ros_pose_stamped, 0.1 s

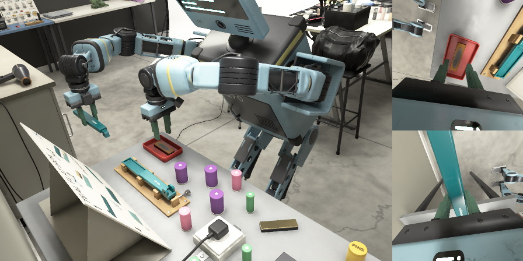R 600 -312 107, 0 0 -100, -100 -1 0, 33. L 449 -72 79, 1 1 -100, 100 10 1, 40. Base. Camera 933 732 644, -53 -67 -52, -75 65 -8
right_pose: {position: {x: 0.6004, y: -0.3117, z: 0.1073}, orientation: {x: 0.712, y: -0.703, z: -0.001, w: 0.000}}
right_gripper: {position: 0.0333}
left_pose: {position: {x: 0.4490, y: -0.0722, z: 0.0786}, orientation: {x: 0.672, y: 0.741, z: 0.004, w: 0.000}}
left_gripper: {position: 0.0398}
base: {forward: 0.0000, left: 0.0000, turn_left: 0.000}

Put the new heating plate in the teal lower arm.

right_pose: {position: {x: 0.6003, y: -0.3115, z: 0.1081}, orientation: {x: 0.712, y: -0.702, z: 0.000, w: 0.000}}
right_gripper: {position: 0.0010}
left_pose: {position: {x: 0.4486, y: -0.0423, z: 0.1037}, orientation: {x: 0.641, y: 0.768, z: 0.004, w: 0.000}}
